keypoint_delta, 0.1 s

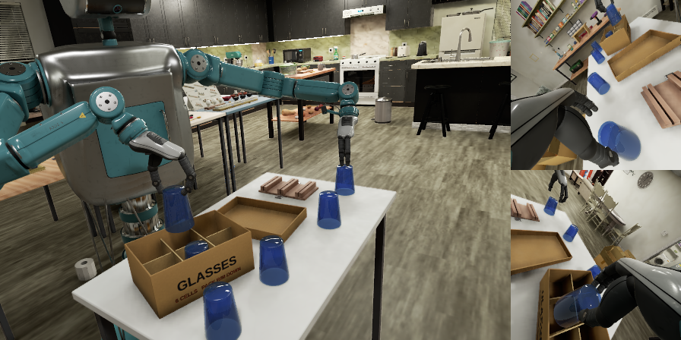R -209 283 721, 0 100 0, 99 0 -14, 44, tips 15 16 124, 21 76 125, 4 74 125. L 268 372 1105, -1 100 0, 23 1 97, 81, tips 15 1 124, 21 -94 126, 4 -95 125. Base. Camera 498, -3 33 94, 100 8 0

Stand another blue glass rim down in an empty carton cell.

R500499500515500498485500502t502519497i499488498m500495499 L500500500501499504499500495t500500500i500500500m500500500 B500500500
